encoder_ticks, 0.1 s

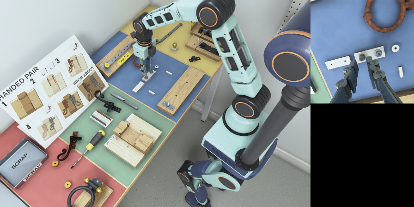R joints -4 31 0 98 0 51 -3, 534 36 73, -1 0 -100, 12 -99 0, 21. Torso joints 363. Base. Camera -68 633 1045, 37 -41 -83, -74 -67 -1
2007,2400,2053,3165,2047,2633,2018,21,363,0,0,2048

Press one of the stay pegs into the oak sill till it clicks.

2006,2404,2052,3172,2047,2617,2020,21,363,0,0,2048
